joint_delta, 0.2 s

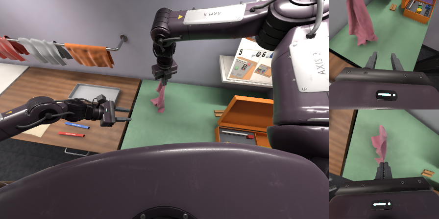R joints 108 15 -112 86 -72 16 142, 524 -44 254, 4 1 -100, 31 -95 0, 2. L joints 87 86 -112 129 -33 14 50, 371 155 213, 16 -72 -68, -98 -19 -3, 40. Torso joints 800. Base. Head -6 62. Camera 120 -4 712, 47 -5 -88, -10 -99 0

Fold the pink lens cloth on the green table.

R571522480565505556479498 L466488478476591520495500 T501 B500500500
